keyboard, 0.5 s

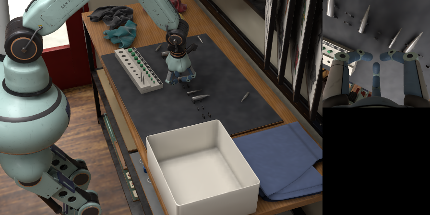R 33 1073 1527, 2 97 24, 27 23 -94, 19, tips 0 -18 132, 15 9 132, -15 9 133. Base. Camera 1151, -2 62 78, 100 3 0

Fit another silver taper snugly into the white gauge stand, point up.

> d43 f24 s1 k15 q7 j6
